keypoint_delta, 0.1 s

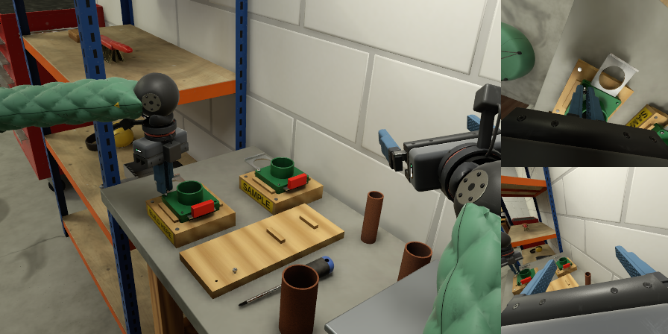R 249 252 572, 1 7 100, 98 -20 0, 110. L -180 517 859, 0 100 0, 64 0 76, 8. Base. Camera 599, 1 48 88, 100 -2 0

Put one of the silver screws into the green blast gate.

R500500500 L499506500498499496504499503 B500500500
